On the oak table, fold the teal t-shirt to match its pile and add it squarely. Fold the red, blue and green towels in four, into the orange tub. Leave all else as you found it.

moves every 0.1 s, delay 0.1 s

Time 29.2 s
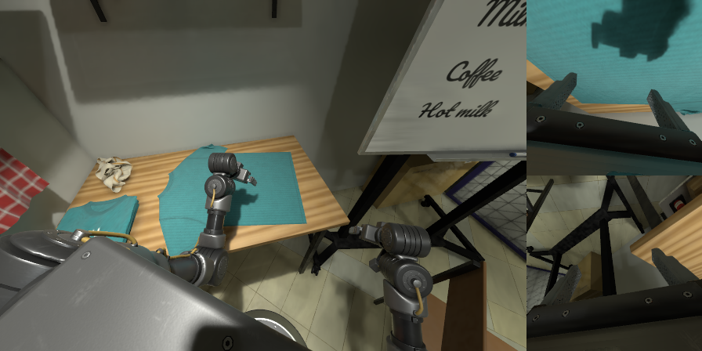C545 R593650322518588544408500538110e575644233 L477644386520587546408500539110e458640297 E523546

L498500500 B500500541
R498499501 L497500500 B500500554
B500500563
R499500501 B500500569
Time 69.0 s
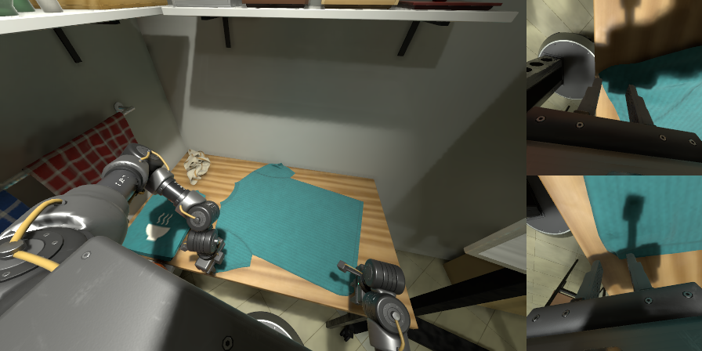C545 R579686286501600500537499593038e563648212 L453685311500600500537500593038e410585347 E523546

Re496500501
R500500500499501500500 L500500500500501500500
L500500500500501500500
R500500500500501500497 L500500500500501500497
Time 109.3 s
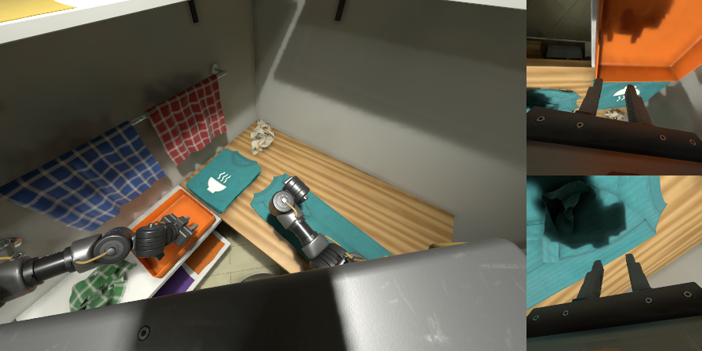C554 R538680360519586548442470576036e549641274 L428674320516582555421477557036e356600255 E491554

R497505531496498494500 L533504525496499496500
R496505533496498495500 L536505527496499497500
R495505533495498494500 L540504529495499496500
R495505533495498494500 L543504529495499496500e537510542
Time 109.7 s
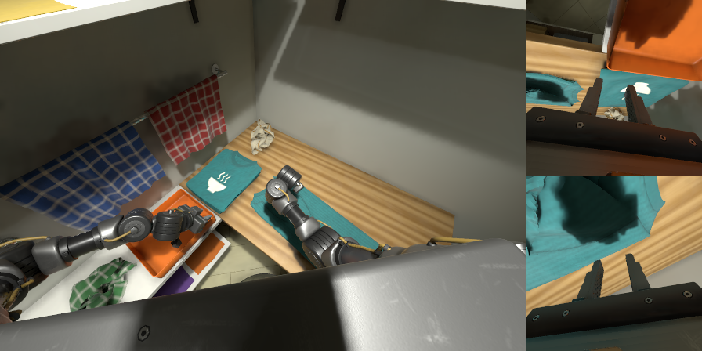C554 R537682372525587543438480576036e543636285 L440676330520583551418486555036e366605268 E491554

R495505531495498494500 L542505528495499496500
R495505529495498493500 L542506527495499496500
R495506525495498493500 L539506524495499496500
R495507520495498494500 L536507521495500497500
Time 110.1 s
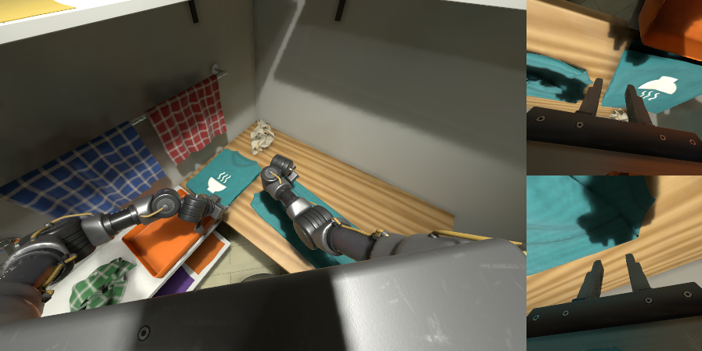C554 R535685385533587537434492575036e536627299 L457678341525586546416495555036e381609283 E491554

R495508516497499496500 L533511518496503499500
R494511513 L532515515496507502500
R495514511 L531521512496510503500e538499524
R495516511 L531525511495512504500
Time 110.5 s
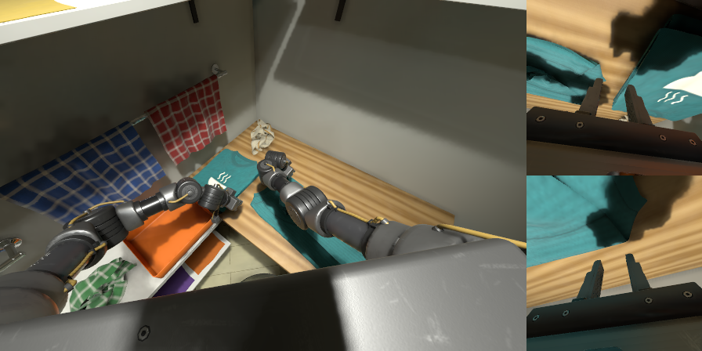C554 R533688392538586534433500574036e531617309 L471683349528588539419500558036e396612292 E491554

R495517510 L529527510495511504500
R495516509 L526526508496510504500
R496513507 L520521505497508503500
R499510503 L514516503498507502500
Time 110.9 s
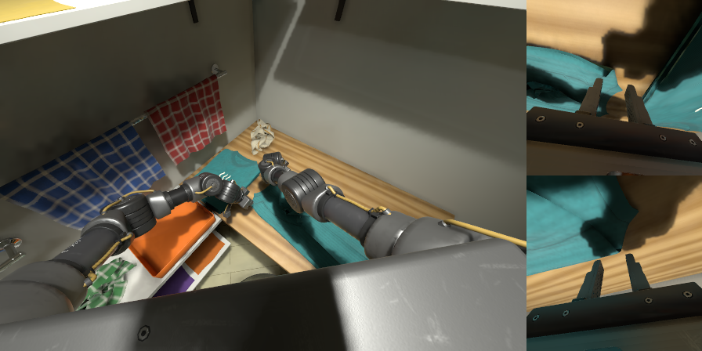C554 R530695396537586534433500574036e527606317 L483694353528592529428500570036e412611300 E491554

R501507499 L508509501
hold
hold
hold
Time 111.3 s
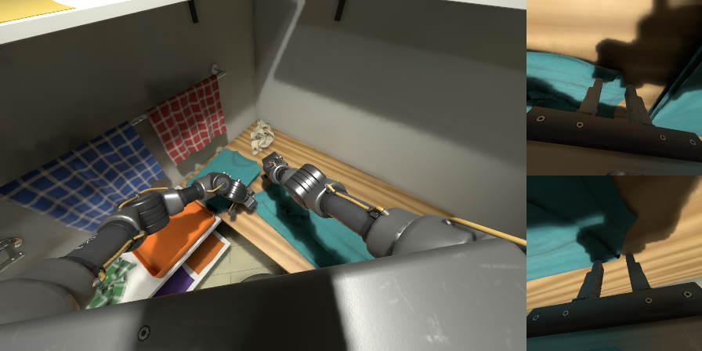C553 R530698397537586534433500574036e529606319 L487698354528593525433500574036e419612301 E491554

hold
hold
hold
R500499500e500505498
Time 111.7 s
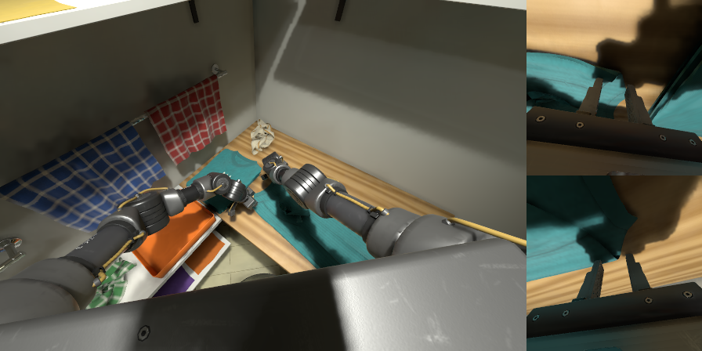C554 R530698397537586534433500574036e530606319 L487698354528593525433500574036e419612301 E491554

Re499513495 Le498504503
Re500522492 Le496507504
Re502528491 Le495510504
Re503530491 Le495511504
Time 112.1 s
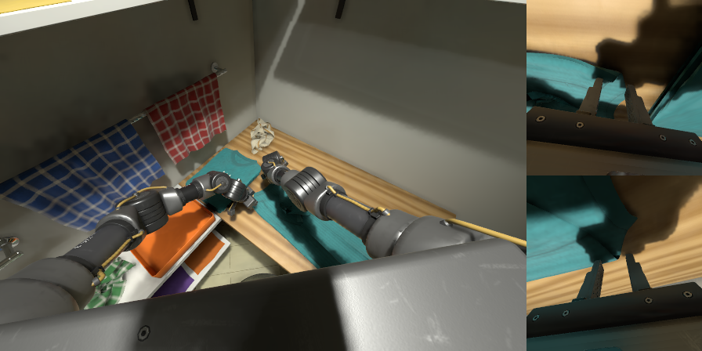C553 R530695397537587534433500574036e530608317 L487696354528593525433500574036e418611302 E491554

Re503527493 Le495511504
Re502521495 Le496509503
R500500500 L500500500
hold
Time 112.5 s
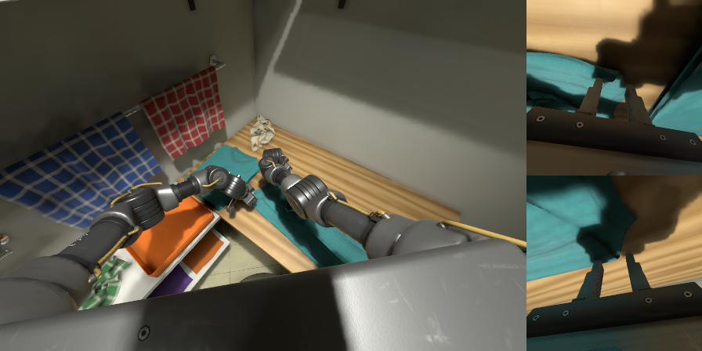C554 R530688397537587534433499574036e531612314 L487689354528593526433500574036e416608303 E491554

hold
hold
hold
hold
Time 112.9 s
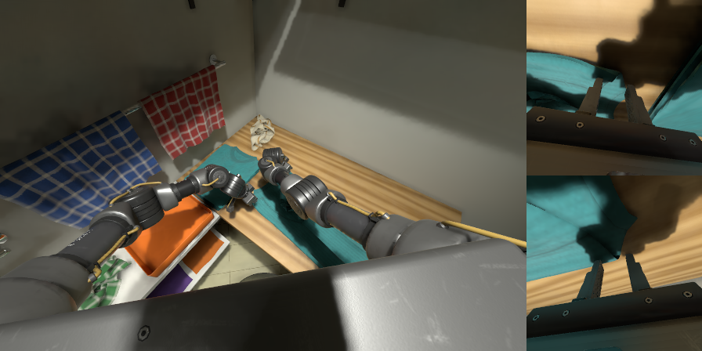C553 R530688397537586534433500574036e531612314 L487688354528593526433500574036e416608304 E491554

R501502500498500499500 L500502500498500499500
R501504500497500498500e496492508 L500504501497500498500
R501505500496500497500e494487510 L500505501496500497500
R502506499496500497500e494485511 L499506501496500497500
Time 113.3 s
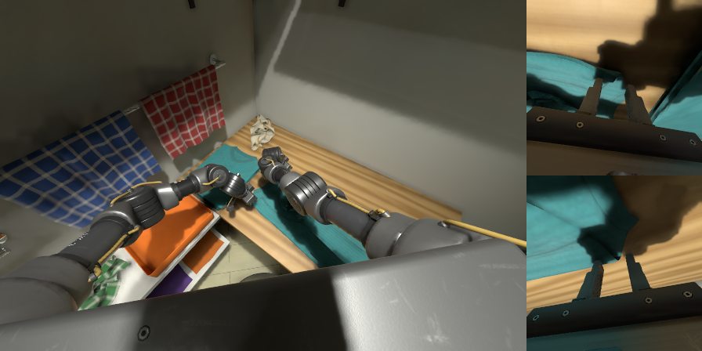C553 R530689397539587532433503574036e530610316 L487689354530593523433503574036e416608304 E491554

R502506500e497487509 L499507501
R501507499499500499500e500493505 L500508500499500499500
R500506499e502498502 L500507499
R500505500e503500502 L500505499
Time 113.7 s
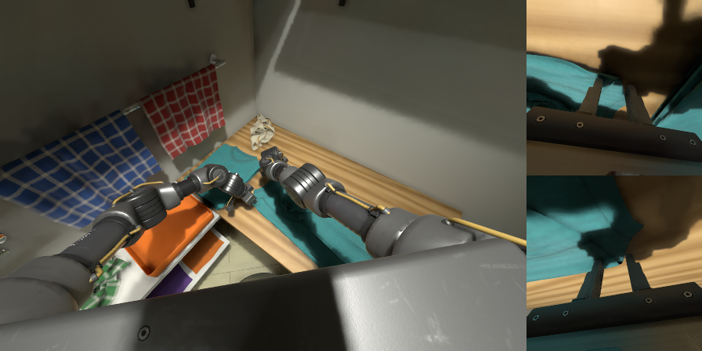C554 R531691397541586529433507574036e529605319 L487692354532593520433507574036e418608304 E491554

R500504500e503500501
R500502500500500500497e501500501
L500503500
hold
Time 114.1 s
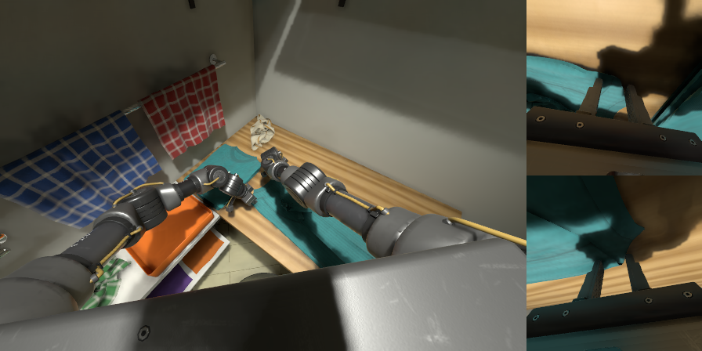C553 R531692397541586529433507574033e529605320 L487693355532592520433507574036e418609304 E491554

hold
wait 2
R501502499499500500494e504506497 L501502499500500501493
R502502498499500500490e507511495 L502502498500500501488
R503502497e508513493 L502502497
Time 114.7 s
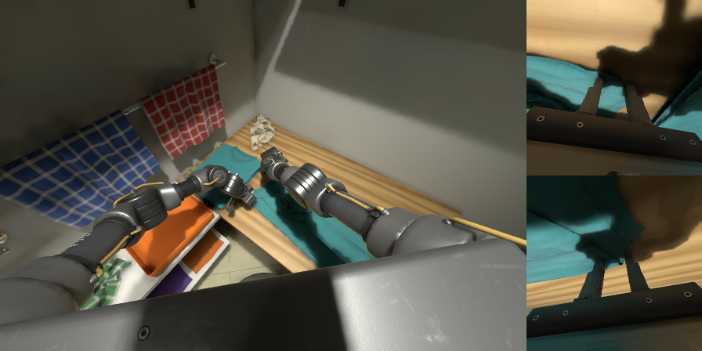C553 R531692397542586529433508574027e530605319 L487692354532593520433507574036e418609304 E491554

R503502497500500501493 L502502497500500500485
R503502497 L501503498
R502502497500500500495 L502503498500500500492
R502502497 L502503497
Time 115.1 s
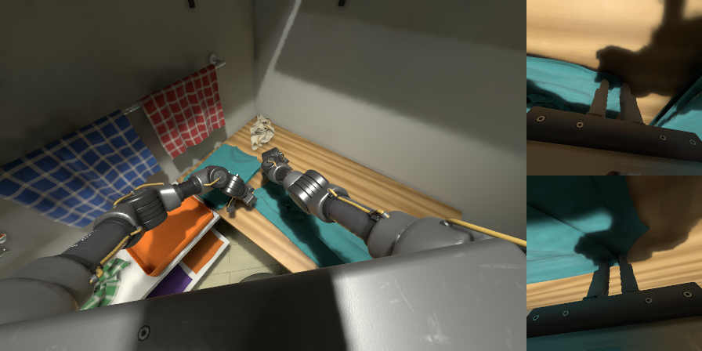C553 R532692396541587529433507574013e533610317 L488692354532592520433507574013e418609304 E491554

R503502498500500500494 L502503497500500501494
R504502497500500500494 L503503496500500500494
R503502497 L503503496
R503502497499500500495
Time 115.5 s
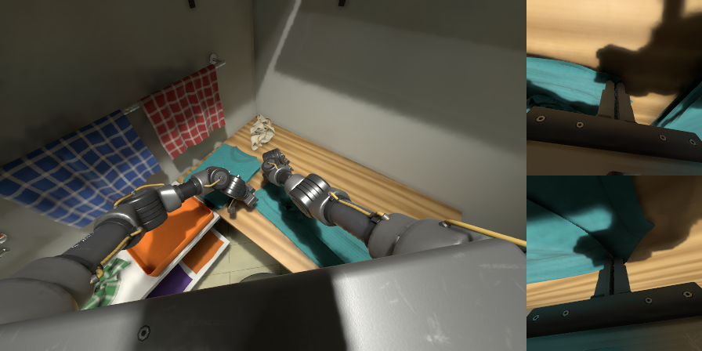C553 R533692395541586529433507574003e534612315 L489692353532592521433507574003e418610303 E491554

R502502498 L501503498499500501500
hold
hold
hold
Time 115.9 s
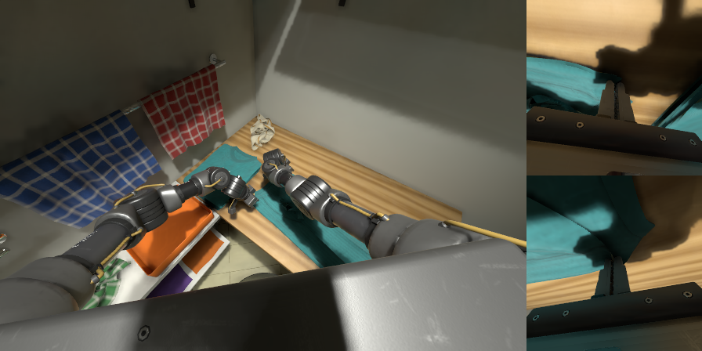C553 R533692394541586529433507574002e535614315 L489692352532593521433507574003e418610303 E491554

R502498499 L501499498
R502494499 L501495497
R503489498 L502490497
R504485497501500500500 L504486496
R506483494502500501500 L506482494502500500500
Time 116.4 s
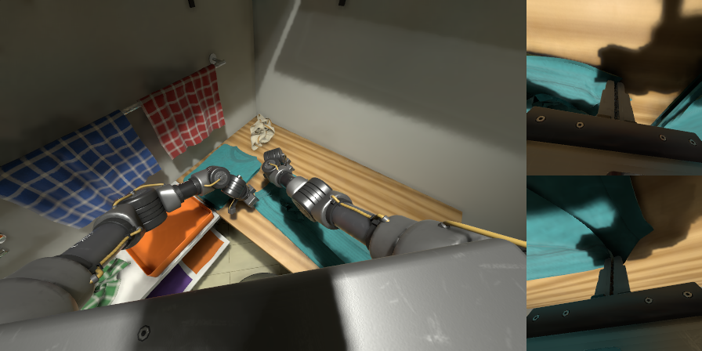C554 R534689394541587528433507574002e537615313 L489690351532593520433507574003e417609303 E491554

R509481491502500502500 L508480492504500500500
R512479488503500502500 L511479489505500500500
R514479487503500502500 L514480487505500501500
R513483487502500502500 L514483487504500501500
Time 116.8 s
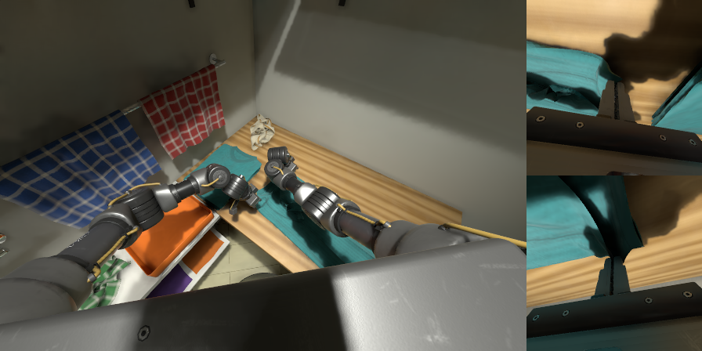C554 R537682391539587531433503574002e546622309 L492682348532592524433504574003e415609303 E491554

R511487489 L511486489
R506493494 L506492494501500500500
R502498498500500500500 L502497498
hold
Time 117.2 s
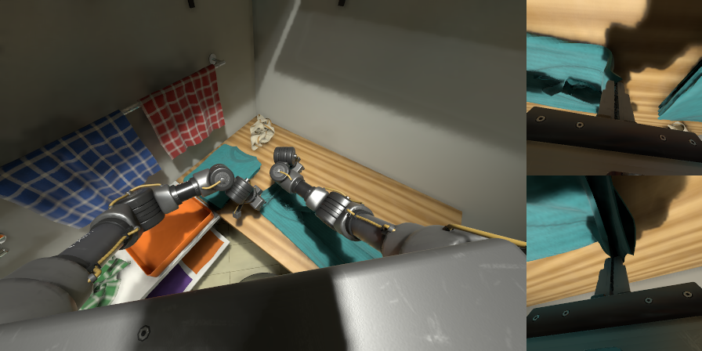C553 R541676387537587533433501574002e555625307 L496677344531591528433500574003e416609303 E491554

hold
hold
hold
hold
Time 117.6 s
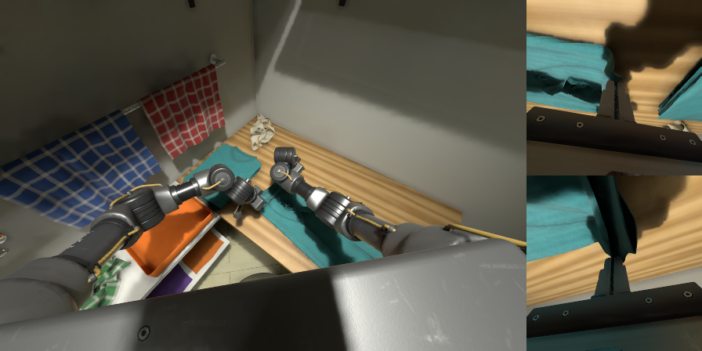C554 R541676386537587533432501574002e555625307 L497677344531591528433500574003e416609303 E491554

hold
hold
R506493495502500500500e518501500 L505493494500500499500
R512485489503500501500 L511486488501500498500
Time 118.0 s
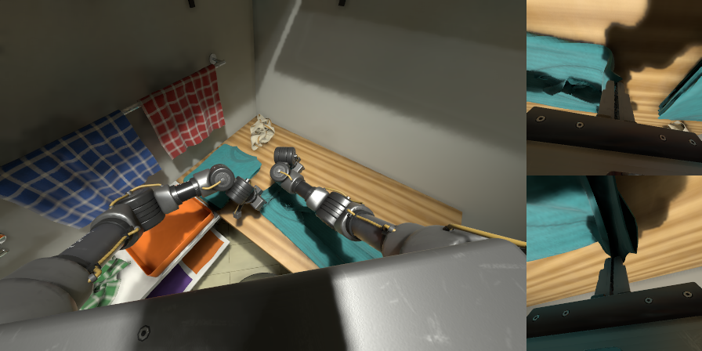C554 R541676386537587533432500574002e555625307 L497676344531591528433500574003e416609303 E491554

R519479482505500501500 L518480482501500497500
R522477478505501501500 L523477479501500497500
R526476475505501501500e567483507 L525475476501500497500e513498504
R527476473505500501500e569479503 L527475474501500497500e516498505
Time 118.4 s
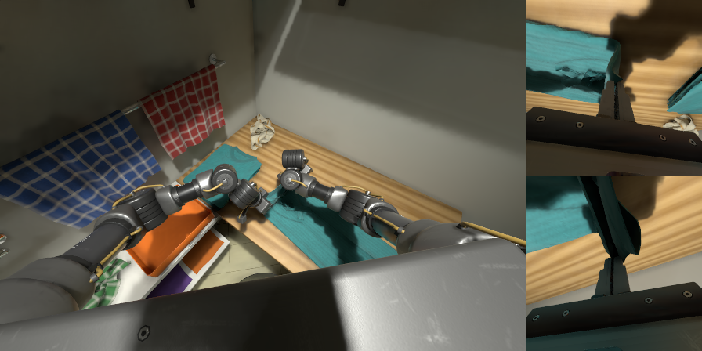C553 R548668379536584540433494574002e573623309 L504668336535589529433502574003e418610303 E491554

R529476471506500501500 L528476472501500496500e519499504
R529478470506500502500 L528479472501500496500e522499503
R531480469505501503500 L530481470500500497500e526488512
R532483467504501503500 L532482469500500497500e530475520
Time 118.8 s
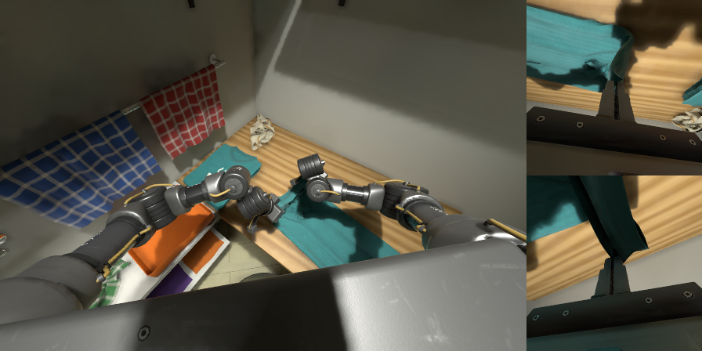C553 R559659368535581547433487573002e598613310 L515659325539587531433504574003e425609304 E491554

R536484465503501504500 L534483466e537466525
R538485463503500504500 L535484465499500498500e543463522
R537485464504500504500 L535486465499500498500e546463518
R534486466504500503500 L532487467499500498500e545472509
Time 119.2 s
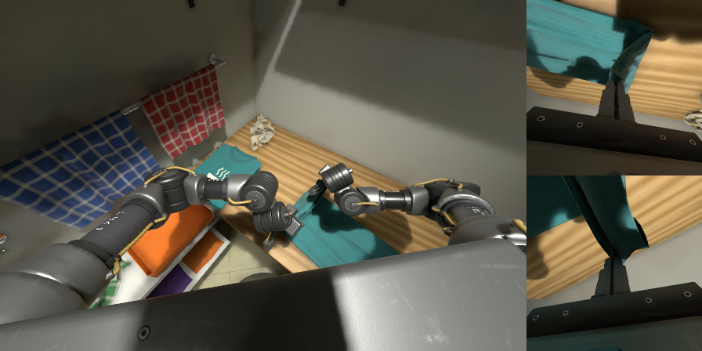C554 R574653354531580551434480572002e619602304 L529653312542585531433507574003e439598312 E491554

R527489472503500503500 L526490473e538480504
R519493479502500502500 L519493480499500499500e530483501
R510497489 L510496489e518488501
R503499497 Le506495501
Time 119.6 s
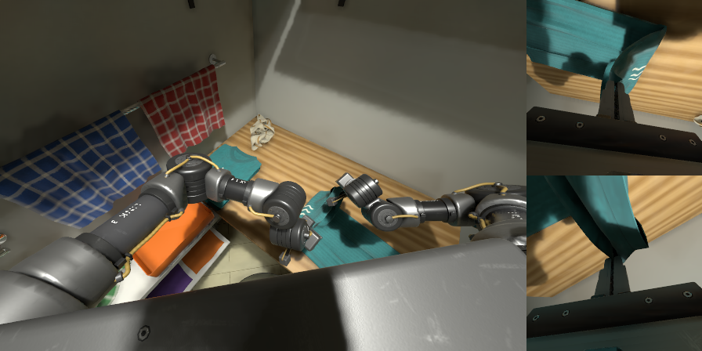C553 R584649344528579554435474571002e633592295 L538649302544585530433508574003e455588315 E491554

R500500500
hold
L500500500
hold
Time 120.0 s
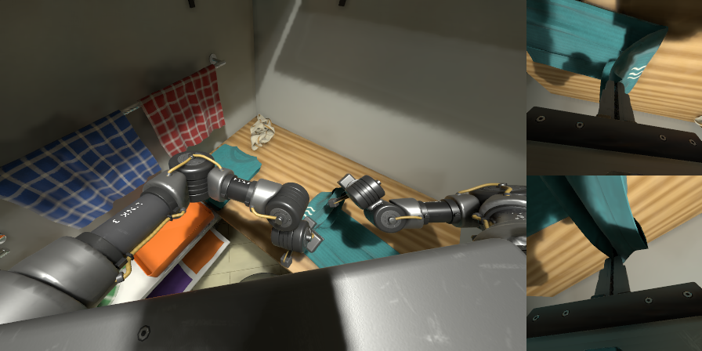C554 R584649343528579554435475571002e635591294 L539649301544585530433509574003e457587315 E491554

hold
hold
hold
hold
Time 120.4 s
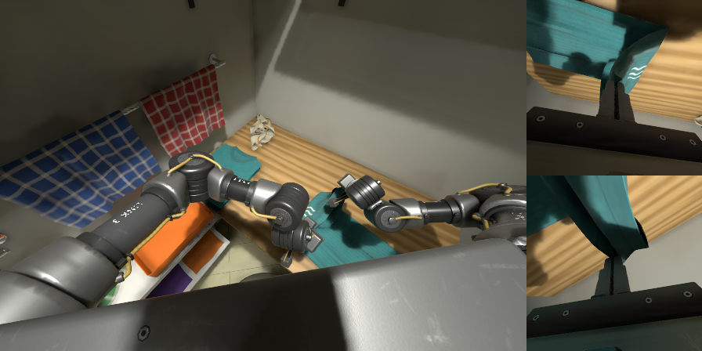C554 R584649343528579554435475571002e635591294 L539649301544585530433509574003e457587315 E491554

hold
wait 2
R500500500
Re498499498 L500501500e496499499
Re497497497 Le494498497
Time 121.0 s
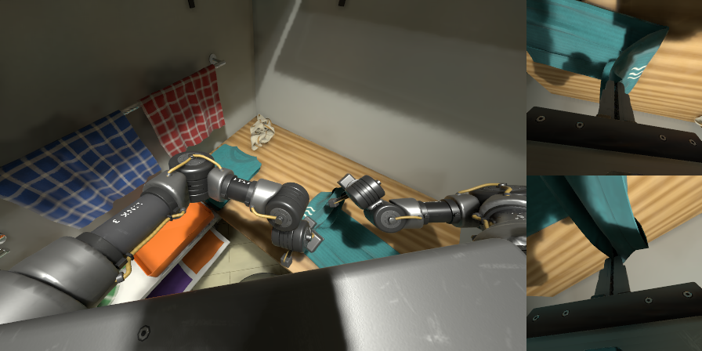C554 R584649343528579554435475571002e635592294 L539649301544585530433509574003e457587315 E491554

Re495495497 Le493496496
Re494495497 Le493496496
Re494495497 Le493494496
Re494497496 L499499500e493494497
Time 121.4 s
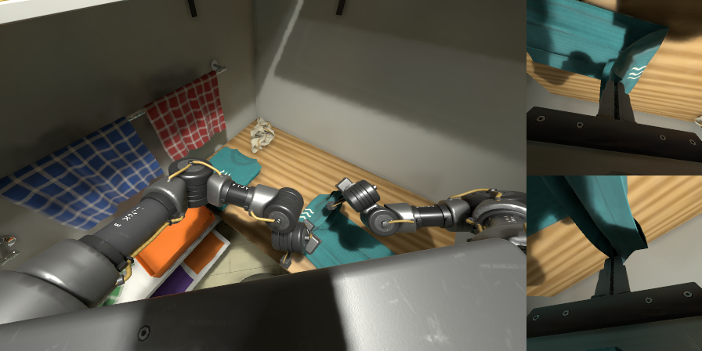C553 R584655343528579554435475571002e633596293 L539656301544585530433509574003e455592313 E491554

Re495498497 Le494495497
R500499500
R500499500
hold
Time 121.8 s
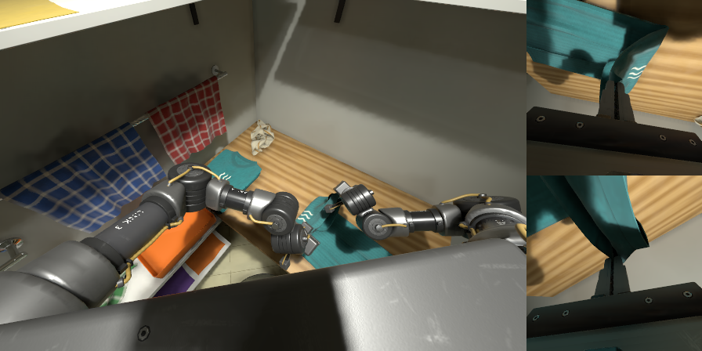C553 R584660343528579554435475571002e631599292 L539660301544585530433509574003e453594312 E491554

hold
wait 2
Re500503495
Re501508487
Re503511481
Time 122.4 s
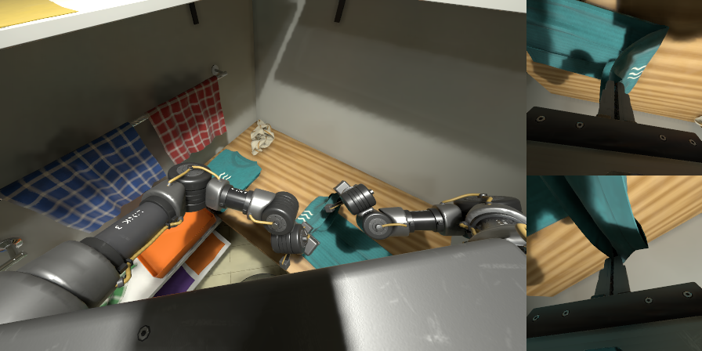C554 R584660343528579554435475571002e631600291 L539660301544585530433509574003e453594312 E491554

Re504515475
Re503515474
Re501515473
R499500500e501520465
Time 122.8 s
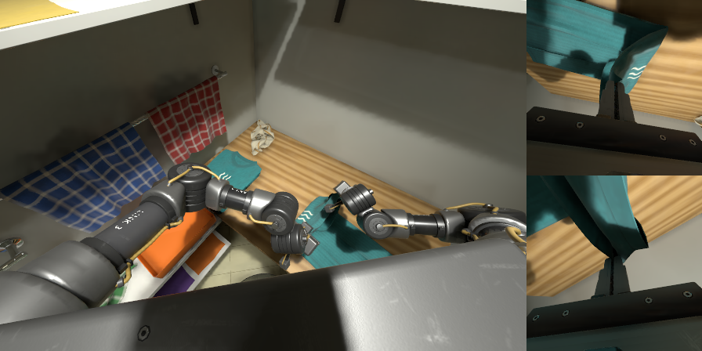C553 R584660343528579554435475571002e632602287 L539660301544585530433509574003e453594312 E491554

Re500525457
Re498523460
Re497515473
Re495514478
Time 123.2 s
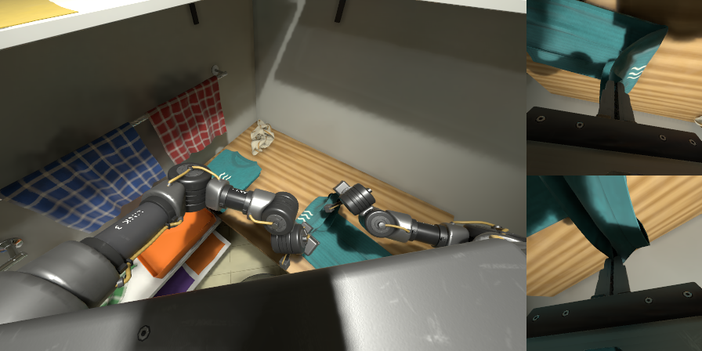C554 R584660343529579554435475572002e632609275 L539660301544585530433509574003e453594312 E491554

Re493514479
Re491515480
Re490515481
R501501498501500501500 L502501497501500498500
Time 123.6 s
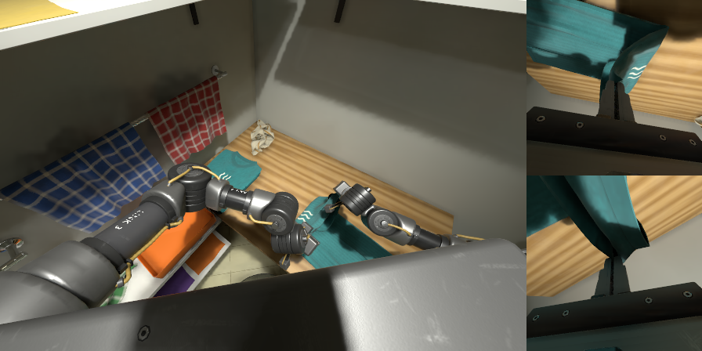C554 R584660343528579554435475571002e629615266 L539660301544585530433509574003e453594312 E491554

R505503494502500503500 L505504494501500495500
R509507491503499505500 L508507490502499493500
R509510489504499507500e487516450 L511510487503499491500
R510511488505499507500e464531432 L513511485503499489500
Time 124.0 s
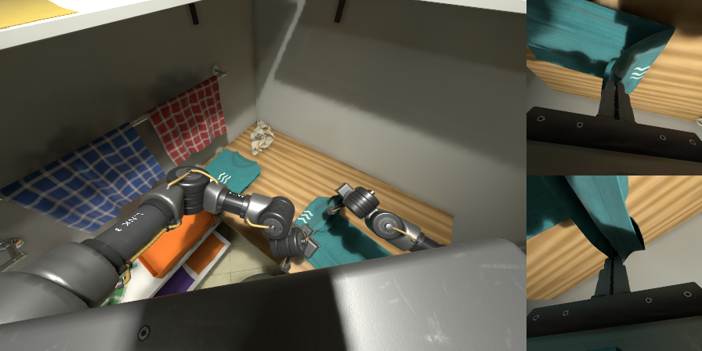C554 R586661341525579556435471571002e628618257 L541662299548582531433511573003e451597310 E491554

R514510487505500506500e452531430 L512511485503499488500
R516510487504500505500e462519445 L510509487503499489500e497507496
R514509489503500505500e483504465 L509507490502499491500e499508495
R509508491502500504500e497498480 L507506493501499493500e501506496
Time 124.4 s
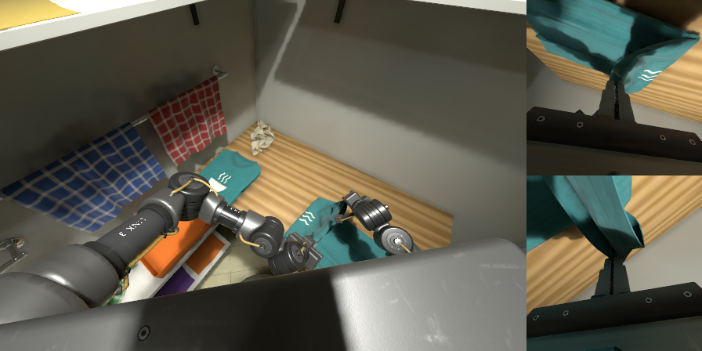C553 R591666337518578561438461568002e613629233 L546666294559573535434518573003e450602309 E491554

Re501497491
hold
L500499500
hold
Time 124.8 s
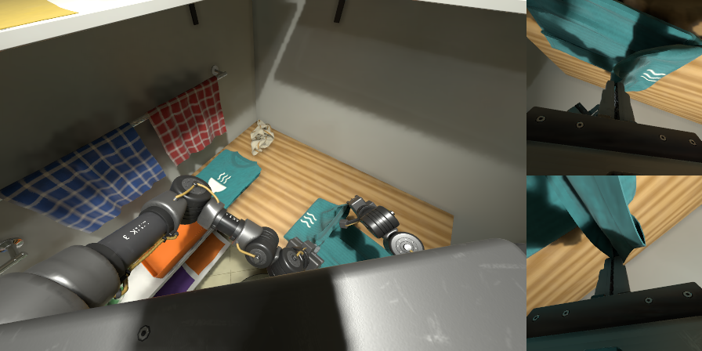C553 R593668334515577562439458567002e611628227 L547668292562569536434521572003e449603308 E491554

hold
hold
hold
hold
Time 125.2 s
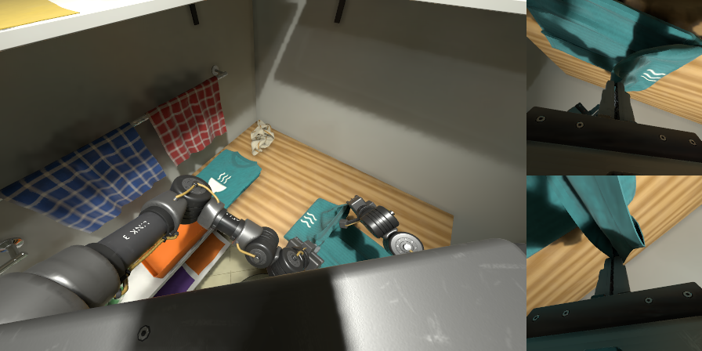C554 R593668334515577562439458567002e611628227 L548668292563569536434521573003e450603308 E491554

hold
R498500501 L499500500 B500500499
L499500501 B500500497
R498500501500499500500 L498500501500499500500 B500500495
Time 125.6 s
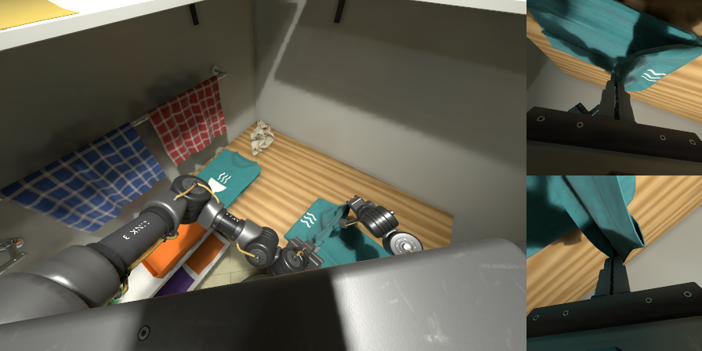C553 R592668334515577562439458567002e611629228 L547668292563569536435521573003e450603308 E491554

R498499502 B500500493
R497499503 L498500501500499500500 B500500492
R495500504500499501500 L497500502500499500500 B500500490
R493500505500498500500 L495499503500498500500 B500500488
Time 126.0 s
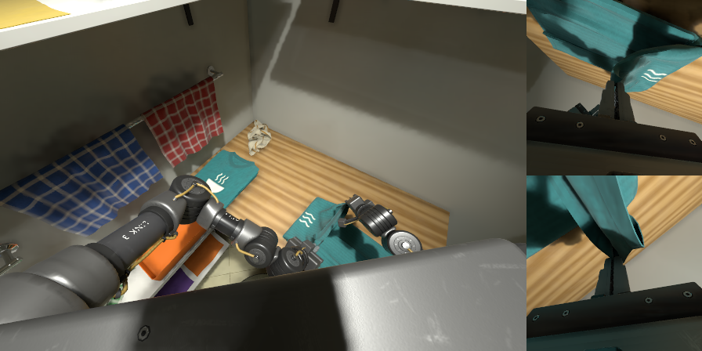C553 R591668335515577562439458567002e611629229 L547668292562569537434521572003e449603308 E491554

R492500506501498500500 L495499503500498500500 B500500487
R491500507500498500500 L494500503500498500500 B500500486
R489500508500497500500 L493500504500497500500 B500500484
R487499509500497500500 L492500505500497500500 B500500483
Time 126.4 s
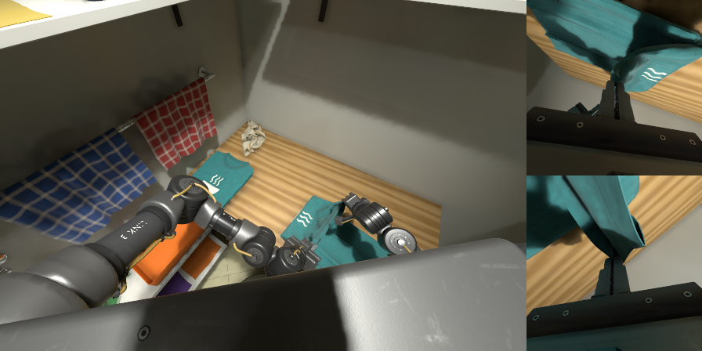C553 R588668338513577562437458565002e610630232 L545668294561569539432521570003e447603308 E491554

R486500509500496500500 L492500505500497500500 B500500482
R485500510500496501500 L491500505500496500500 B500500482
R484500511500496501500 L490500505500496500500 B500500481
R482500511500496500500 L489500505500496500500 B500500479
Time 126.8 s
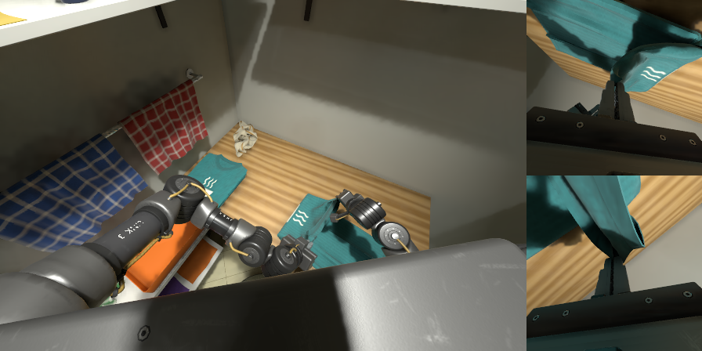C554 R583668342509577563434458562002e608632236 L541668296559569542428521566003e444604308 E491554

R482500511500496500500 L489500506501496500500 B500500478
R481500511501496500500 L488500505501496500500 B500500477
R480499512501495500500 L488500505500495500500e495496503 B500500477
R478500512500495500500 L487500505500495500500 B500500477
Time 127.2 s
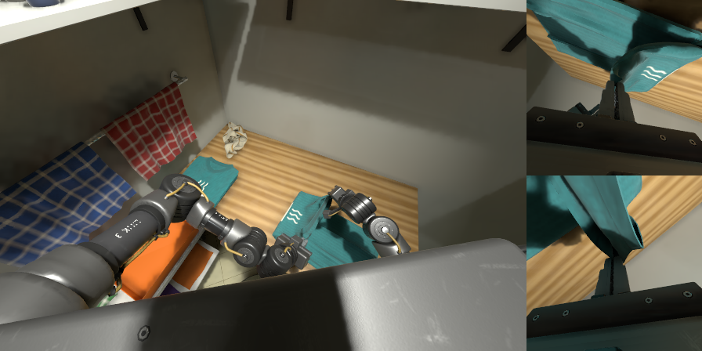C554 R575668346506577564430458557002e605635242 L537668298556569546425521562003e442603308 E491554

R478500512500495500500 L487500506500495500500 B500500476
R477500512500495501500 L486500507500495500500 B500500476
R476499512500495501500 L486500506500495500500 B500500476
R476500511500495500500 L486499505500495500500 B500500476
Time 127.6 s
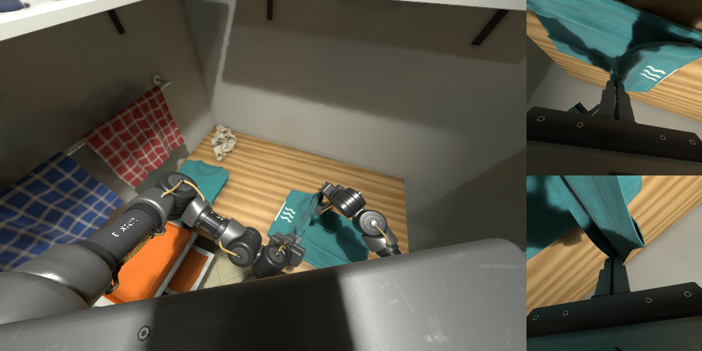C554 R566668352501577564426457552002e601637248 L531668301553569549420521557003e439602309 E491554

R476500510500495500500 L485500504500494500500 B500500476
R476500510500495500500 L485500504500494500500 B500500476
R476500510500495500500 L486500504500495500500 B500500476
R475499510500494500500e492502517 L486500504500495500500 B500500476
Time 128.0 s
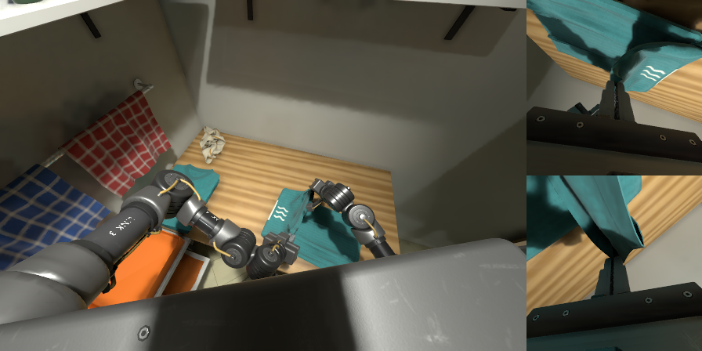C553 R557668356497577564423458547002e596639255 L525668302549569553416521550003e436601310 E491554

R475499509500494500500e492502516 L486500505500495500500 B500500477
R476500508500495501500e490503514 L485500504500495500500 B500500479
R475500507500495501500e488503512 L485499503500495500500 B500500479
R476500507500495500500e488502512 L486499502500495500500 B500500479
